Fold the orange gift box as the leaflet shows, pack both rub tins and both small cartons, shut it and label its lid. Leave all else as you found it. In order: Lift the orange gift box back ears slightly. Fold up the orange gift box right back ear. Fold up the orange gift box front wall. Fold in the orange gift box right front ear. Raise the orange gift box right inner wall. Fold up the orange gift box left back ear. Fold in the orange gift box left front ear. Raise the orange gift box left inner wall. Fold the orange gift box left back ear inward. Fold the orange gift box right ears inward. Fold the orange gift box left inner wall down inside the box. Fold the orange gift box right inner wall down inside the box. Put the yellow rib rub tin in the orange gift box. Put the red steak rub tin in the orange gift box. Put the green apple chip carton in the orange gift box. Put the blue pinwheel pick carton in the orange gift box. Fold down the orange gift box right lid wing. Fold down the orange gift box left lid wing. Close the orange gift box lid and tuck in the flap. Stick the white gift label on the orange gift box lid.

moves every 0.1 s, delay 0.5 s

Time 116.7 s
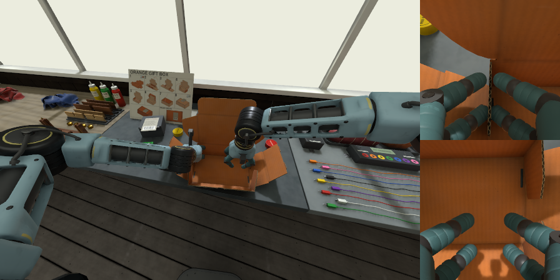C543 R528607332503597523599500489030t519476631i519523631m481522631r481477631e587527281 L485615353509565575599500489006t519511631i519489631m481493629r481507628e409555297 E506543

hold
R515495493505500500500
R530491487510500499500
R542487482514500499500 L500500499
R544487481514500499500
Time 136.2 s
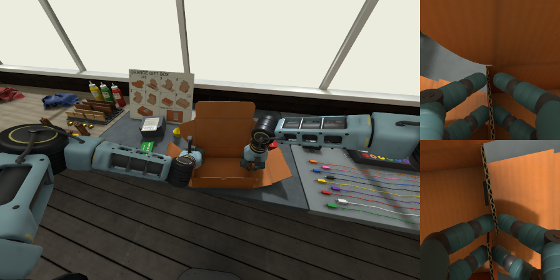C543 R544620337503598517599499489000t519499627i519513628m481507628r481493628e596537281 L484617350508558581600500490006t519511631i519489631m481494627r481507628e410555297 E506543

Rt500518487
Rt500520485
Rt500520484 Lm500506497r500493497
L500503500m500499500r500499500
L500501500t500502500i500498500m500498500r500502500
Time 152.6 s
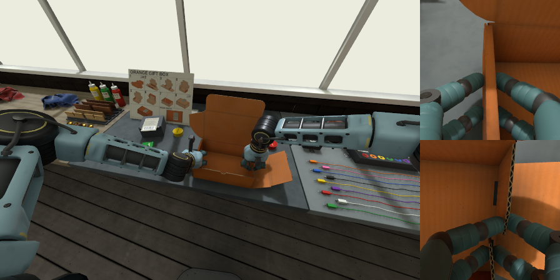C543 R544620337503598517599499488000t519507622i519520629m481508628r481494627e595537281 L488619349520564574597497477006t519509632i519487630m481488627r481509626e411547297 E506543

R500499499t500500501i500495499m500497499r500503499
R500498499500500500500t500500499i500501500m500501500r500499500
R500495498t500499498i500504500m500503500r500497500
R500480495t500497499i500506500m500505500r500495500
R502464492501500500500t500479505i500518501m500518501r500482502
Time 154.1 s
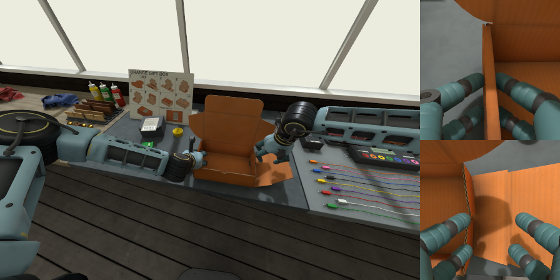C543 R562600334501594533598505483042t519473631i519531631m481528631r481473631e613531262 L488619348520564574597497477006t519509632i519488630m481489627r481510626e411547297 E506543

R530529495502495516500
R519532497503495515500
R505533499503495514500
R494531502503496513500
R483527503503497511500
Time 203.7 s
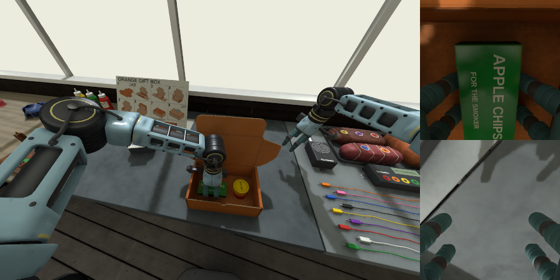C543 R594606357490598514419499442076t518454631i519546631m481546631r481454631e606542274 L503629315500600500513500599050t518532631i519466631m481466631r481532631e433544304 E506543

Lt500507500i500494500m500494500r500507500
Ri500501500m500501500
hold
hold
hold
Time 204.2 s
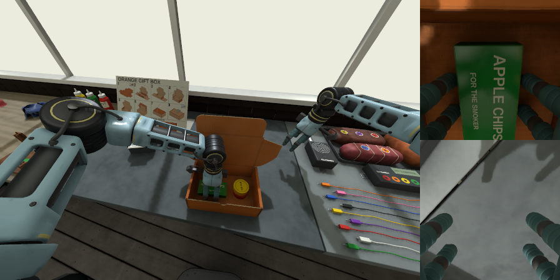C543 R594606357490598514419499442073t518455631i519544631m481544631r481456631e606542274 L503629315499600500513500599066t518540630i519459631m481459631r481540631e433544304 E506543

hold
L499488499
L499466499
L499446499
L499435499
L495438497500505500500
L489448496499513500500
L482462494499523500500
L475475492499532500500
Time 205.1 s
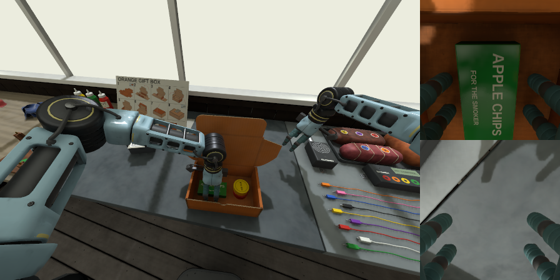C543 R594606357490598514419499442074t518455631i519545631m481545631r481455631e606542273 L503623315500600500513500599073t518545630i519455631m481455631r481544631e432540303 E506543

R498499498 L471483491500538500500e471496490
R497500497 L469487490500541500500
R496501496 L469489490500542500500
R496502495 L469490490500542501500
R495502495 L469489491500542501500
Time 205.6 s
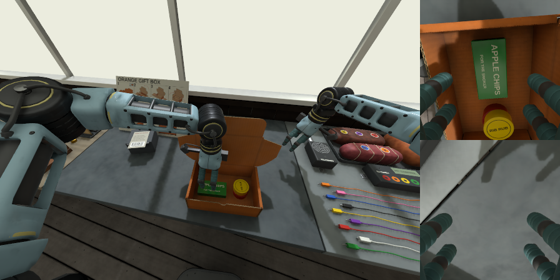C543 R594606357489598514419499442074t518455631i519545631m481545631r481455631e606542274 L501603315500600500524500597073t518545630i519455631m481455631r481544631e426533300 E506543

R495502495 L469489491500542501500
R495502495 L469489491499542501500
R496502495 L468490491499543500500
R496502495 L467490492500543500500e472506481
R496502495e500497500 L465491494500542500500e471506478
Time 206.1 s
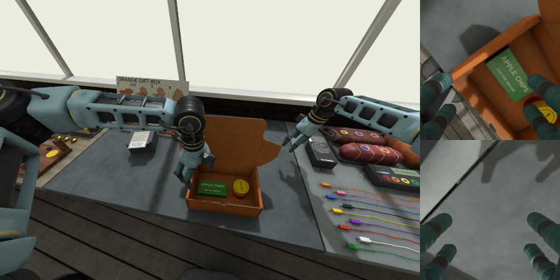C543 R593606357490599514419500442074t518455631i519545631m481545631r481455631e607542273 L489597311501600500572499569073t518545630i519455631m481455631r481544631e414533295 E506543

R496502495501500499500 L463491495500542501500
R495502495 L461492496500542501500
R496501496 L460493497500542501500
R497501497500500500500 L460493498500542501500
L460493498500542501500
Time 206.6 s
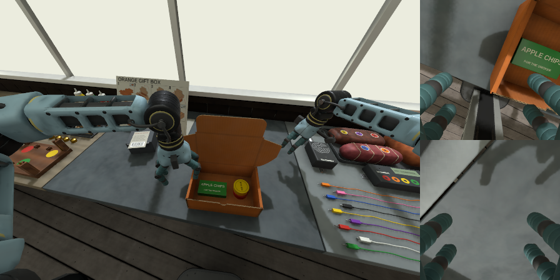C543 R591607355490598514419500442074t518455631i519545631m481545631r481455631e608542272 L476593308500600500599500516073t518545630i519455631m481455631r481544631e402536289 E506543

L460493498500543501500
L460493498500543501500
L461492498500542501500
L464493498499538501500
L470494498499532501500
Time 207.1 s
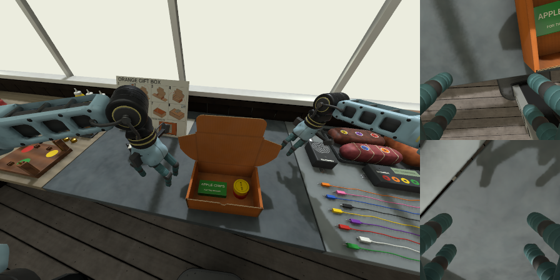C543 R590608354490598515419501442074t518455631i519545631m481545631r481455631e608541271 L459589307500600501588500453073t518545630i519455631m481455631r481544631e388541276 E506543

L479496498500523500500
L489498499500513500500
hold
hold
hold
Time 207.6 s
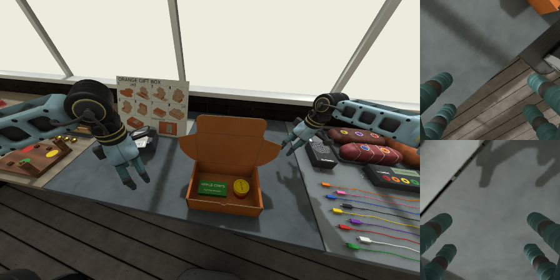C543 R590608354490598514419500442074t518455631i519545631m481545631r481455631e608541271 L443586307500600500548500412073t518545630i519455631m481455631r481544631e380546264 E506543

hold
hold
hold
L501499498
hold
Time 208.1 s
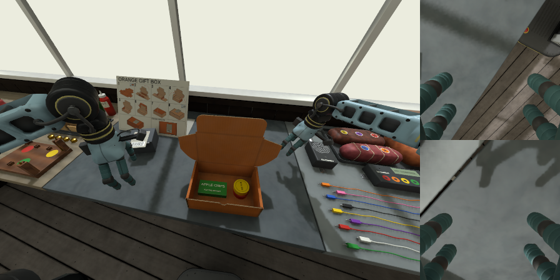C543 R590608354490598514419500442074t518455631i519545631m481545631r481455631e608541271 L439586307500600500534500406073t518545630i519455631m481455631r481544631e379547262 E506543

hold
L500499499
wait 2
B501499503
B505495512
B511489526
B517482540
B523477553
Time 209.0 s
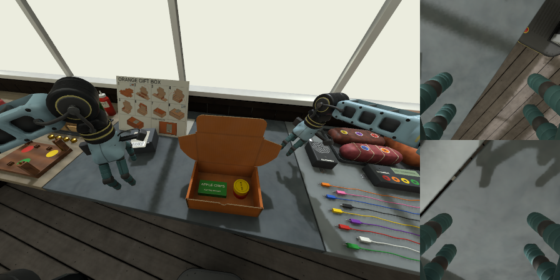C543 R590608354490598514419500442074t518455631i519545631m481545631r481455631e608541271 L440586306500600500534500406073t518545630i519455631m481455631r481544631e379547262 E506543

B528473563
B531471571
R500499499 B533468576
B535467579
B535467579
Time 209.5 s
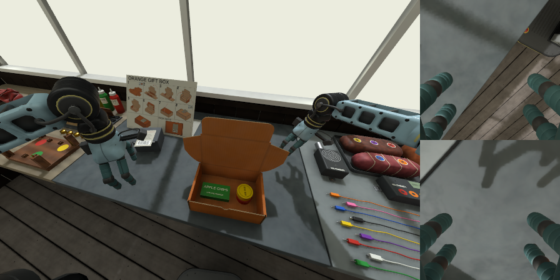C543 R590608354490598515419501442074t518455631i519545631m481545631r481455631e609542272 L440586307500600500534500406073t518545630i519455631m481455631r481544631e380547263 E506543

B534469577
B531471571
B528474564
B523478553
B517483541
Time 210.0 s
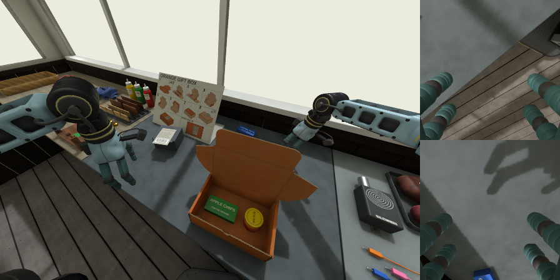C543 R590608354490598514419500442074t518455631i519545631m481545631r481455631e608541272 L440586307500600500534500406073t518545630i519455631m481455631r481544631e379547263 E506543

B511488527
B505494514
hold
hold
hold
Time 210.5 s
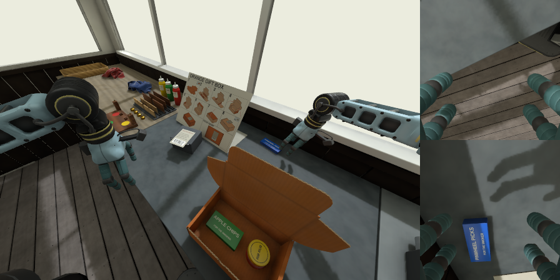C543 R590609354490598514419500442074t518455631i519545631m481545631r481455631e608541271 L439586306500600500534500406073t518545630i519455631m481455631r481544631e379547261 E506543

hold
hold
hold
hold
hold
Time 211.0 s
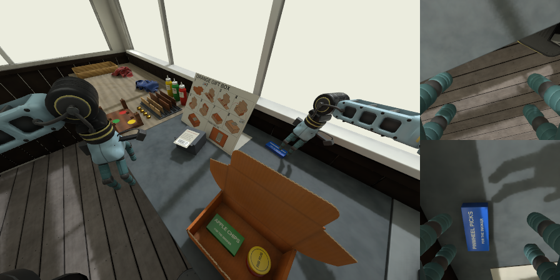C543 R590608354490598515419501442074t518455631i519545631m481545631r481455631e609541271 L440586306500600500534500406073t518545630i519455631m481455631r481544631e379547262 E506543

hold
hold
R495508511t500503500i500497500m500496500r500503500
R490517524t500505500i500495500m500495500r500504500
R485525535500499500500m500495500r500504500
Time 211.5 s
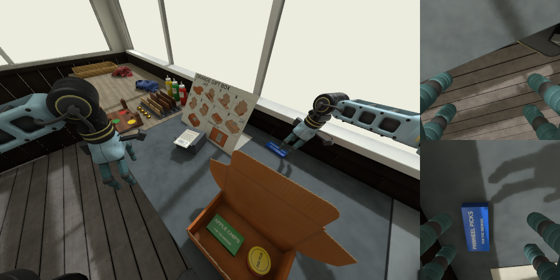C543 R590608354490598514419500442074t518455631i519545631m481545631r481455631e608541271 L440586306500600500534500406073t518545630i519455631m481455631r481544631e379547262 E506543

R485528537t500505500i500495500m500495500r500504500
R491532531t500505500i500495500m500495500r500504500
R498535522501500500500t500505500i500495500m500495500r500505500
R502533514t500505500i500495500m500495500r500505500
R502527508t500505500i500495500m500495500r500505500
R501519504t500505500i500495500m500495500r500505500
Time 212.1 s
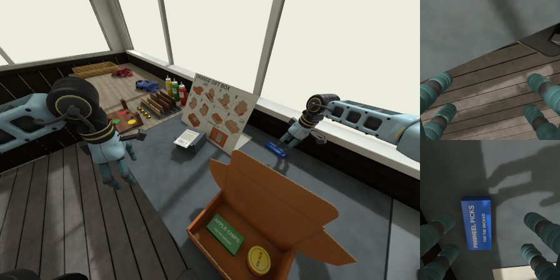C543 R587614362490599514419500442065t518459631i519541631m481540631r481459631e599547281 L440586307500600500534500406073t518545630i519455631m481455631r481544631e379547262 E506543

R500513501t500505500i500495500m500495500r500505500
Rt500505500i500495500m500495500r500505500
R500502499500500500500t500505500i500495500m500495500r500505500
Rt500502500i500495500m500495500r500505500
Rt500501500i500500499m500499500r500506500
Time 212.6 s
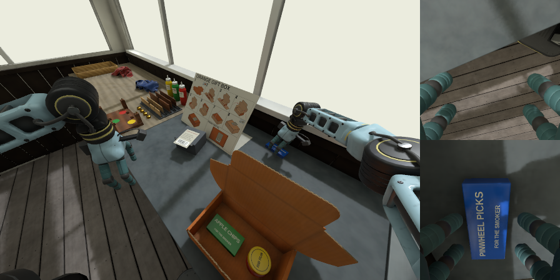C543 R586626370490599514419500441050t518467631i519534631m481533631r481465631e588557287 L440586306500600500534500406073t518545630i519455631m481455631r481544631e379547262 E506543

R500501498t500504499i500495499m500495499r500505499
Rt500507499i500489498m500490498r500509498
Rt500510497i500484496m500485496r500513496
Ri500486497
Rt500509498r500513497
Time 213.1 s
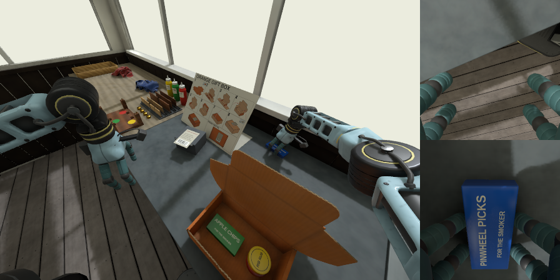C543 R586629371490599514419500441042t519471631i519529631m481529631r481470631e586559288 L440586306500600500534500406073t518545630i519455631m481455631r481544631e379547262 E506543

R500499498
R499493497
R497485495
R494474489
R491466480
R492462470
R494463463
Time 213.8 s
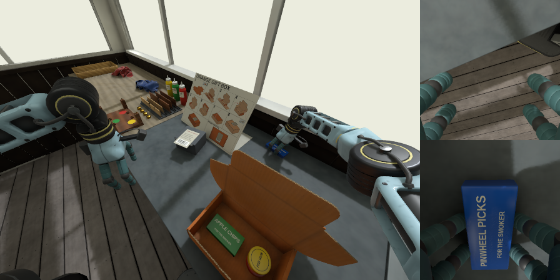C543 R586629370490599514419500441039t519472631i519528631m481527631r481472631e586559288 L440586306500600500534500406073t518545630i519455631m481455631r481544631e379547262 E506543

R497473470
R498484482
R499494493
hold
hold
